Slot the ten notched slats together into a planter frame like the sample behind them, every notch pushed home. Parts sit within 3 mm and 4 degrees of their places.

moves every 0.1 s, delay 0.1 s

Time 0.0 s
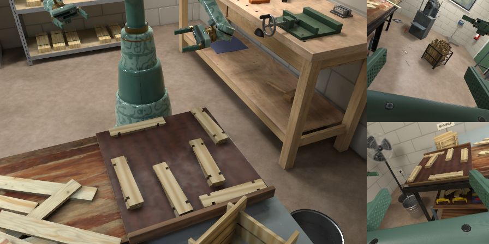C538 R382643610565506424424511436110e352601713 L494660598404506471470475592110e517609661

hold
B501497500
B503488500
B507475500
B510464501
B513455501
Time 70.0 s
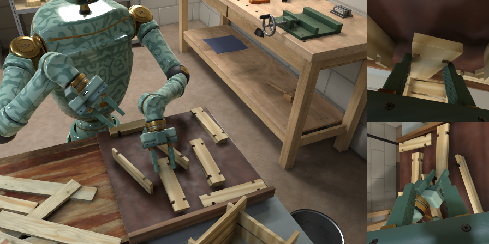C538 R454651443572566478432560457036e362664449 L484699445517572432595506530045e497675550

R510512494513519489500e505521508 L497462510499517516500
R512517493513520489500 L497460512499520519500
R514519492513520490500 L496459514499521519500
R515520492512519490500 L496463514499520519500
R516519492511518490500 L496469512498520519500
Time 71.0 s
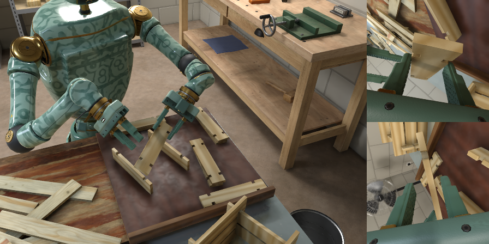C538 R469667436573556461445582516036e371681457 L481672455440557443578557474045e506666554

hold
hold
hold
R505504498500500499500
R510509497500500499496
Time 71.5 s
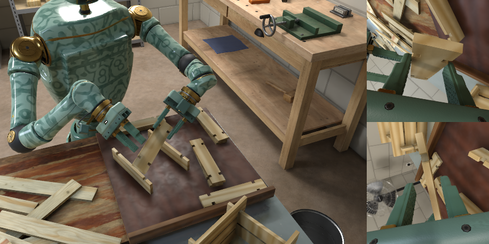C538 R470669435573556461445582515036e372681458 L481672455439556444577557473045e506666553

R513511496
R512510496500501500496
R509507498
R505503499500500500472
hold
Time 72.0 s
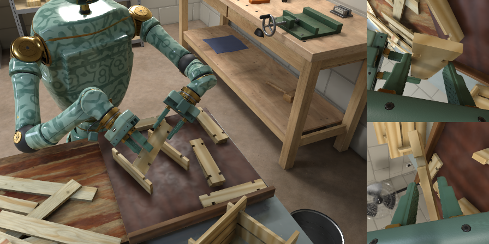C538 R475673433573556461445582516014e375683459 L481672455439556444577557473045e506666553

hold
hold
L499500500500500500516
hold
hold
L500499501
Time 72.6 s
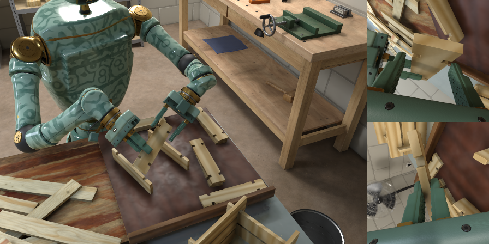C538 R475673433573556461445582516010e375683459 L481672455439556444577557473061e506666553

hold
L503497504
L506494506
L510490510
R499500501501500500500 L513487512
R497500501503502503500e506499501 L513488514
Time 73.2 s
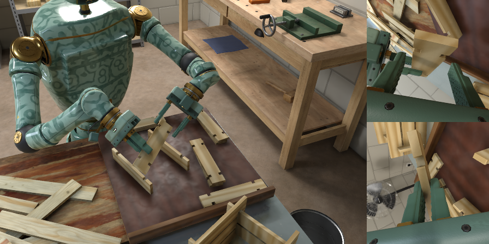C538 R475673433573556461445582516010e375683459 L485669458439556444578557473061e509664556

R495501501505505507500 L514490514
R496505502509508513500 L515496515500497497500
R497510501512510517500 L518502516500493493496
R500514501513512520500 L522511518501487487500
R501517503514513522500 L525518520502482483500
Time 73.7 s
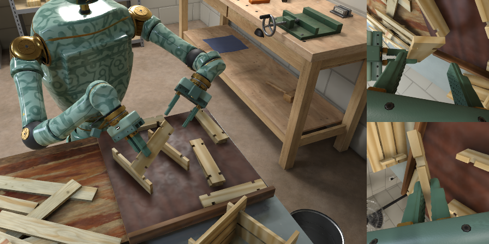C538 R474678433551578463432563538010e386676458 L494669466451562439585549482057e515665565

R503517505515514522500 L526524522501480481500
R504517507515514522500 L526529524501480480500
R504515509514513522500 L525532522501480480500e504515528
R503513511514513522500 L524532520502480480500e500516521
R502512512513512519500 L519531517502482482500
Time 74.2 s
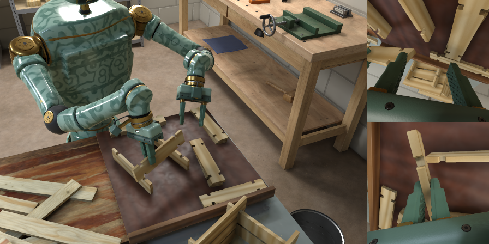C538 R476686437511597478427523564010e403664461 L507682476495572431597519514057e520670579

R501513511511510516500 L515529513501485484500
R500514507507507510500 L509524508500491490500
R500515504 L504519504500496496500
R500510501500501501500 L500511502
hold
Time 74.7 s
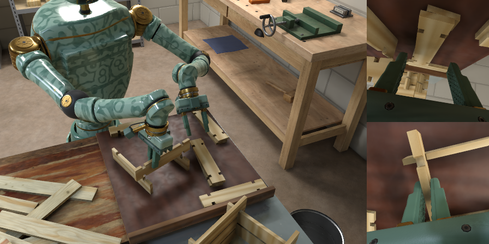C538 R477693440489599491434500575010e416655469 L512696481522571433595501532057e518677585

hold
L500499500
L500501499
R500501501501499499500 L501507495
R501502501 L502514490500500499500
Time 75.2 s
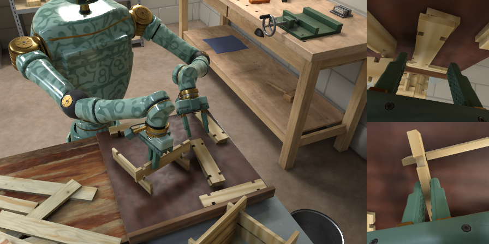C538 R477694440489599491434500575010e416655469 L512696481521571433595501532057e517678585

R501502500 L504518487
R501502500 L504519488
R500503501 L502516492
R499505501 L501513496
R499507500 L500508498
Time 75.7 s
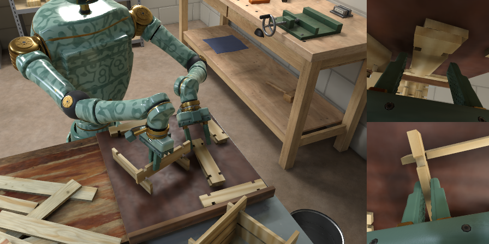C538 R477696441490599492433500574010e416656469 L514706475522571433595501532057e514682582

R500508500 L500504499
R500508501
R500507501
R499506500
R499504500
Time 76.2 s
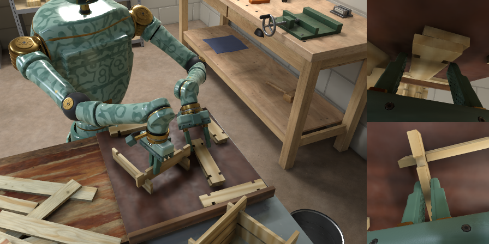C538 R478700440490599492433499574010e416658470 L514707474522571433595501532057e514682582

hold
L500500500
hold
hold
R500501501500500500526 L499499500500500500460
L499499500500500500460
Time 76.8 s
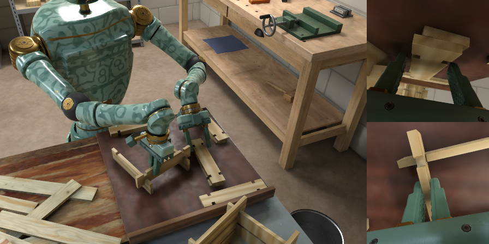C538 R478700440490599491433500574010e416658470 L514708474522571433595501532057e513682582

L500499500500500500460
R499499500 L500499501500500500490
R499497500 L500497501500500500490
R500488500 L499489501500500500490
R502478501500498498500 L499478500500500501500
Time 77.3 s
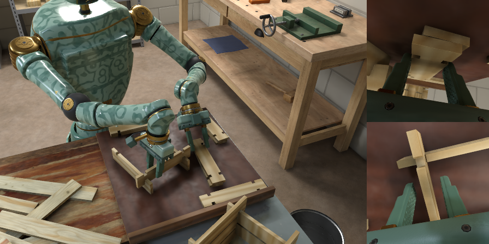C538 R477701441490599491433500574036e416658470 L514707474522571433595501532045e514682582

R505470503501493493500 L497467500501501508500
R509466503501487487500 L493460499502502517500
R512465504501482482500 L490457498503503523500
R515466505501480480500 L487456498504503527500
R516467506501480479500 L484457497504504528500
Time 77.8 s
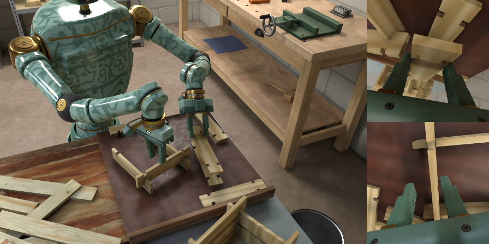C538 R482684442512599492420514559036e411657465 L511689474501577436593523529045e518671576

R517468506501479479500 L483458496504504529500
R518471507502479479500 L482463496504504529500
R518475508502480479500 L482468496503504528500
R516482508501482481500 L485477497503503525500
R514489507500484484500 L489485498503503522500
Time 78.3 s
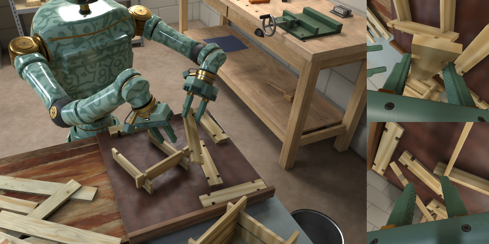C538 R490670445546589505415542531036e408660463 L503671472461572443574561527045e519662569

R514498508500489489500 L493492499502502515500
R513505508500494494500 L497497500501501508500
R509505505
hold
hold
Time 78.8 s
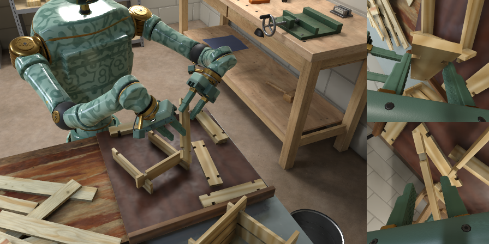C538 R497669448559580514419556517036e409663466 L501667472444563447559576527045e518661566

hold
R503505503501500500500
R508511504502499500497
R510515506
R510514505500499500496
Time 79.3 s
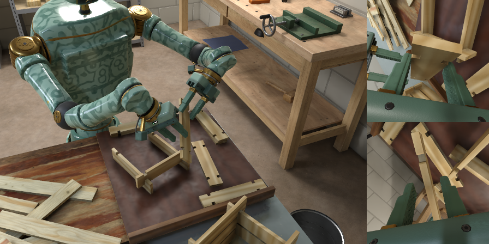C538 R500672449558580516419556517033e411664467 L500667472444563446559576527045e518661566

R507509504
R503503503500500500471
hold
R500500500 L499499500499500500500
R500500500
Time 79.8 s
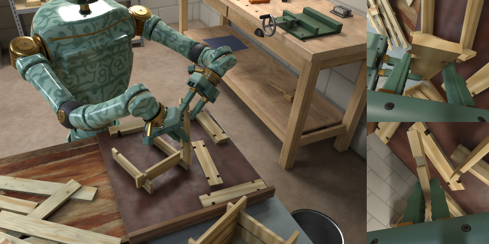C538 R502675451558580517419556517009e412665468 L500667472444563447559576527045e518661566

L499499500499500500516
hold
hold
hold
L500499501
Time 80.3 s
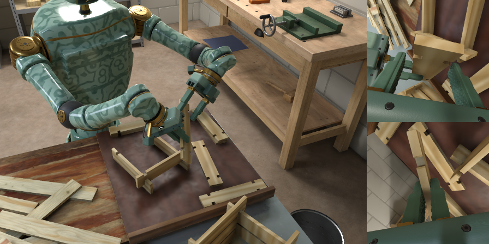C538 R502676450558580517419556517009e412665468 L500667471444563446559576527061e518661567

L502496504
L505493507
L509489510
R499498501 L512486512
R495496499500502502500 L513487513
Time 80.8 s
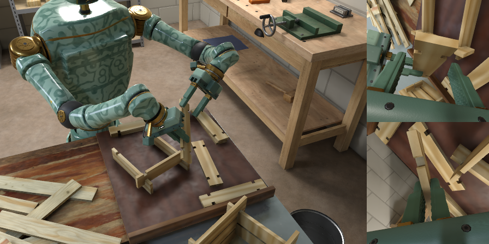C538 R502675451558580517419556517009e412665468 L504663475444562446559576527061e520659569

R489494499499505505500 L513491513500500498500
R482495501499510510500 L511500511499500491500
R473498505499515515500 L509510509497499484496
R463503510499518518500 L507521507496498478500
R454507516499520520500 L508529506495498473500
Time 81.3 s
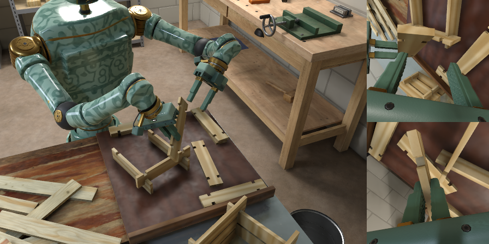C538 R493674451546588506415543530009e410664466 L509664480455569443570567525057e522658574

R448511521499520520500e472491476 L507535504495498471500
R444515524499520521500e466478470 L505539503495498471500
R443520525500520522500 L504540502495498471500
R446521524501520521500 L504538501495498472500
R453521521500519519500 L504535501496498474500
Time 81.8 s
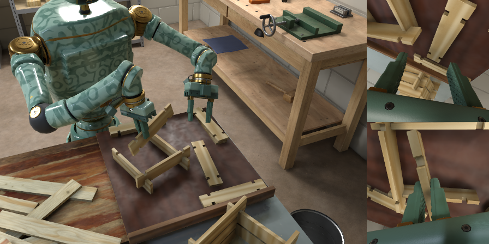C538 R466682463512599492421514560009e396658455 L512684481496576435594526524057e521669583

R462521517500516516500e489473491 L503531501496499478500
R475521512500510511500 L501526500497499486500
R486519507501505506500 L501521501499499494500
R494512504 L500513500
R499504501
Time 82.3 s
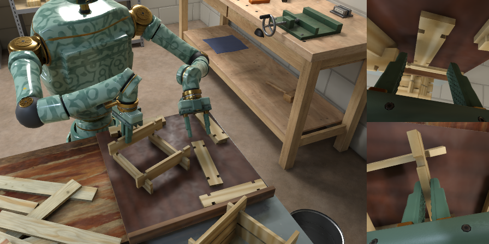C538 R451693469489599492433499574009e390650451 L514698481517571432597501525057e517680587

hold
hold
R498500501 L501506496
R497502502 L502514490500500499500
R498503502499500500500 L502519487
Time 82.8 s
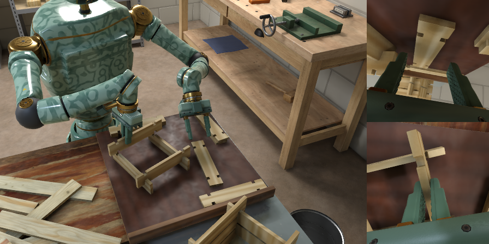C538 R451694470490599492433499574009e389650450 L514701479517571432597501525057e515681586

R499504501 L502519488
R500504501 L502516492499500500500
R499506500 L501513495
R499507500 L501508498
R499508500 L500504499
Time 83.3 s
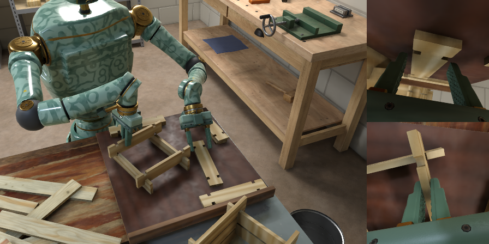C538 R451697470489599491433500574009e389652451 L515709475517571431597501525057e513684584

R500508500
R500508501 L499500500
R500506501
R500503501
hold
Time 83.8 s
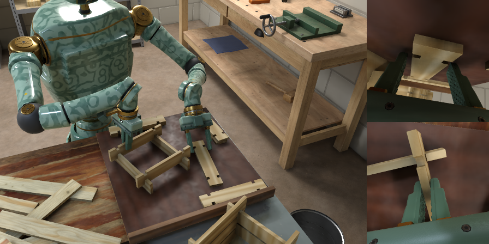C538 R451700470490599491433500574009e389655451 L515710475517571431597501525057e512684584

R499502500
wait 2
R499502500500500500527 L500499500500500500460
L500499500500500500460
L500499500500500500460
L500500501500500500490
R501493501 L500494501500500500490
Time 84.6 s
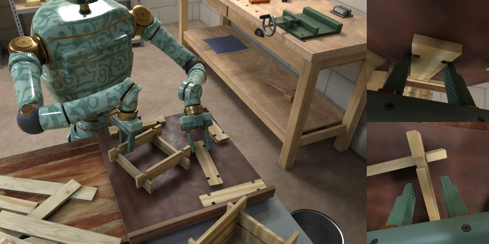C538 R451701470490599491433500574036e388656451 L515710475517571431597501525045e513684584

R503484500 L499484501500500500490
R510476497497498497500 L498473502501500503500
R520471493493494492500e509491502 L496465504503502509500
R531469490488490487500e512499505 L495460507504504516500
R539471488485489484500e515507507 L493459508505504520500
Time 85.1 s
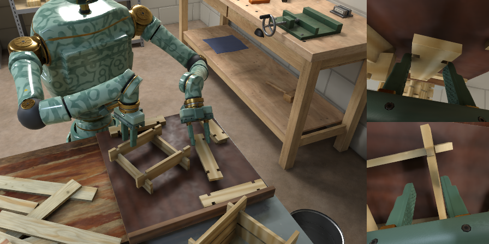C538 R455692468495599486430507571036e391651451 L514700476513573433597506524045e515680582

R544473488484488483500e517514510 L491460509507505522500
R548474486484488482500e519521514 L489460509507505523500
R548477487483487482500 L489463509506505523500
R547480489483487482500 L489469509506505523500
R543485491484488483500 L490477507506505522500
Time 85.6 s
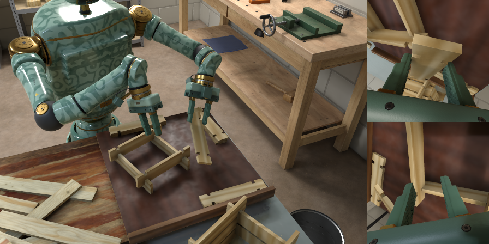C538 R479678462530588463425545548036e400658457 L510680480478578442590540519045e521666579

R538490493486490484500 L491485505506505520500
R531496496489493488500 L493493504505504516500
R524503500494496493500 L496500502503502510500
R515505502497498497500 L499502501
R507503502 L500501501500500501500
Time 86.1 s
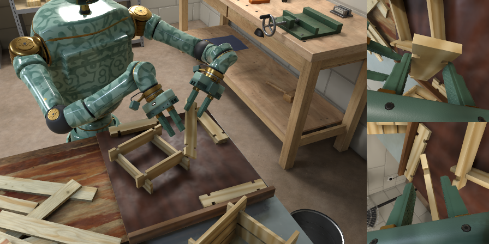C538 R498675459554570454433569526036e405665463 L506674483449572452574564518045e522662575

hold
R499500500
R499500500
L499500500
R500500501
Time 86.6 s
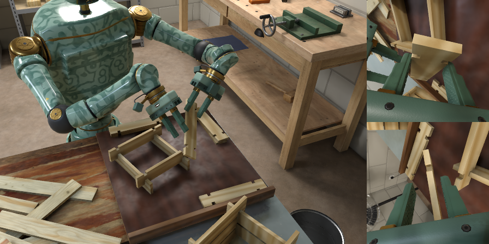C538 R499676459555569453433570525036e405665463 L506674483449571452574565518045e522662575

R504506502501500500500
R509512503502499500496
R513514504
R513512504501500500496
R508508503
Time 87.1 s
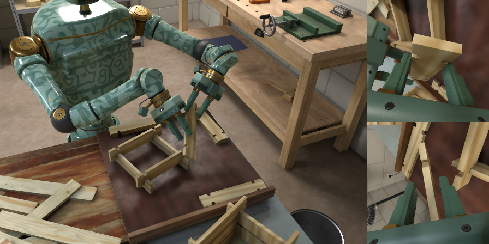C538 R503681460555570455433569526029e407666465 L506674483449572452574565518045e522662575

R504504502500500500472
hold
hold
hold
L499499500499500500516
hold
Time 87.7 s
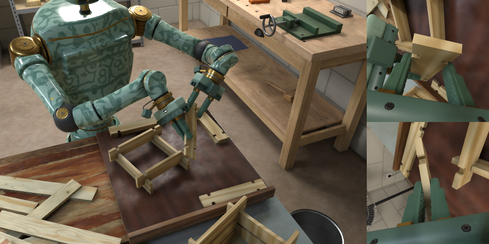C538 R505683460555570455433569526010e409666466 L506674483449572452574565518052e522662575

hold
hold
L500499501
L502496503
L505492506
L508487509
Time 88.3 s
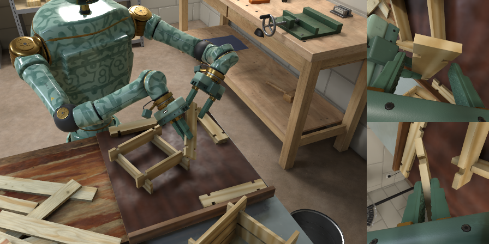C538 R505683460555571455433569526010e409666466 L507673484449571452574565518061e522661576

L509484511
R496496500499498502500 L507484514500501499500
R492493499497495504500 L503487517498504499500
R490492500494491507500 L494493519494511496500
R490492501491487510500 L486501520491517493500
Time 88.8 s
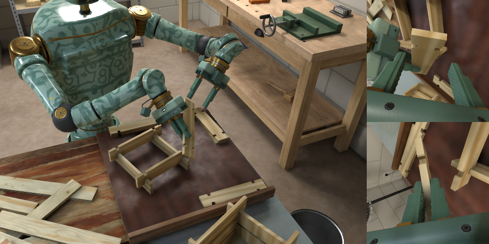C538 R503681460554571456427566518010e407665465 L509666492448571452577563510061e525659582

R491493502489484513500 L480508520489521492500
R492494502489484513500 L476510520487524491496
R492495504489484513500 L472514521486525491500e494523510
R492496505489484513500 L470516521487525491500e492524510
R492498505489484513500 L468518522487525491500e492523510
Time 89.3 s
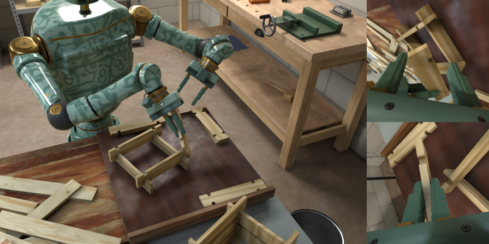C538 R498678462550574456414548482010e406660462 L497673502441569459580547463057e523669588

R493499505489484513500 L467520522487525490500e491522510
R494500506489484513500 L469521521487524490500e490523509
R495500507489484513500 L470521520487525491500
R495503506489484513500 L472521518487525491500
R496504505490485512500 L474521516487524491500
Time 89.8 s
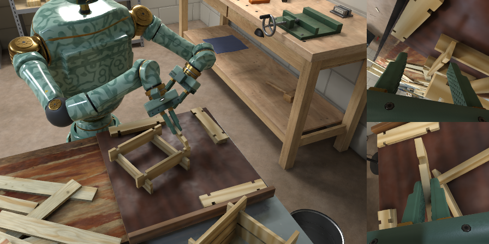C538 R495679464546576454416520449010e406656461 L481684513437571469560519422057e517680593

R496506505490486511500 L478520514488522491500
R497508505491487510500 L482520512490519493500
R498513503494492507500 L487520509494512496500
R498515502498496504500 L492519505497506498500e489515503
R499510501 L496512502e492510501
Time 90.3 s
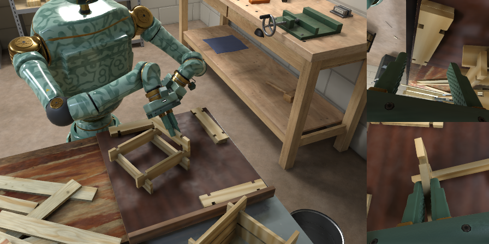C538 R494684466543577453425501434010e407656461 L473694518437573475537501407057e513687595

R499503500
hold
hold
R500501501499500499500 L496508499
R500502502 L491516498
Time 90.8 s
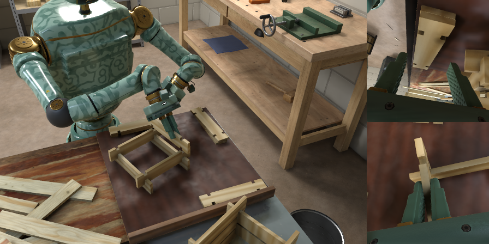C538 R494685466543577453426500433010e406657461 L472696518437574475536500407057e511690595

R500503502 L487520497501499499500
R500503501 L488519497
R500505501 L491516497
R499506501 L494513498
R499507501 L497508500e492507500
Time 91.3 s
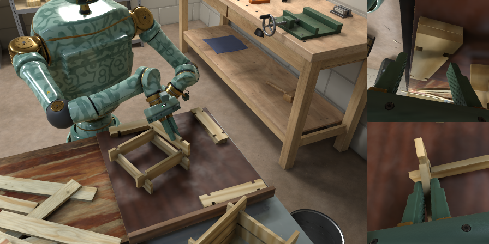C538 R494688467543577452426500433010e406659462 L467706516438574476537501407057e505696595

R499508500 L498505500
R500508500
R500508500
R500506501
R499503500
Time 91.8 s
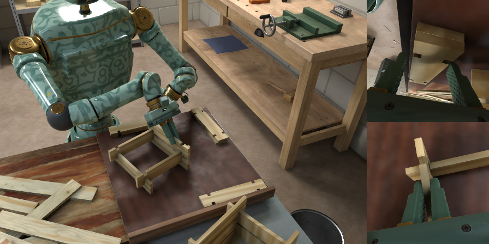C538 R494692467543577453426500433010e406661462 L466707516438574475537501407057e503698595

R499502500
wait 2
R500502500499500500526 L500500501500500500460
L500500501500500500460
R499502500500500500500 L500499500500500500460
L500499500500500500490
